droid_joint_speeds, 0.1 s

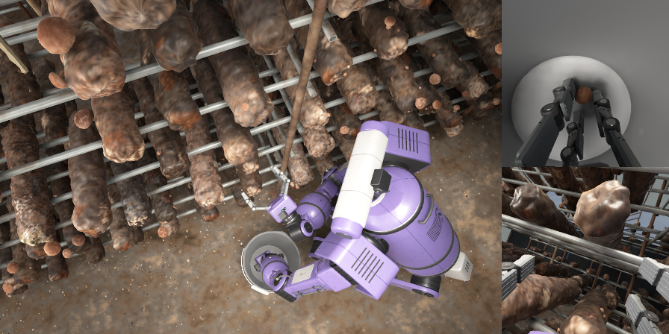R joints 57 8 -57 119 81 88 47, 521 40 810, 87 -35 36, -43 -89 15, 128. L joints 58 32 -80 44 -151 23 -55, 389 231 41, 12 2 -99, 83 -55 9, 20. Torso joints 153. Camera 396 403 2047, 13 -30 -94, -91 -41 1

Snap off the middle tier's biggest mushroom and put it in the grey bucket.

[0.00, 0.00, 0.00, 0.00, 0.00, 0.00, 0.00, 0.00, 0.00, 0.00, 0.00, 0.00, 0.00, -0.01, 0.00, 0.65, 0.000]
